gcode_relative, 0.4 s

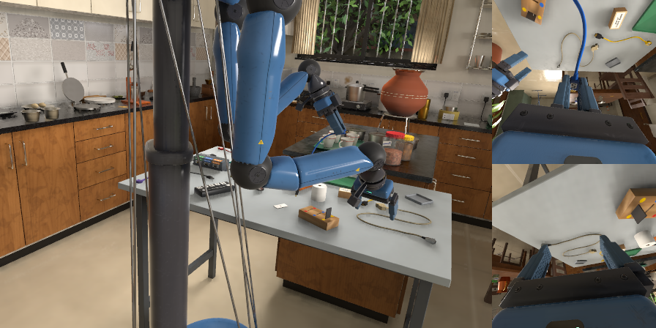R 472 -114 123, 43 35 -83, -63 78 0, 94. L 454 135 305, 49 -26 -83, 66 73 16, 19. Base. Camera -157 -1014 556, 23 93 -30, 97 -23 6

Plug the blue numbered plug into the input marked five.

T2 G91 G1 X4.5 Y-61.4 Z-7.4 A8.2 B1.7 C-25.2 S0.0
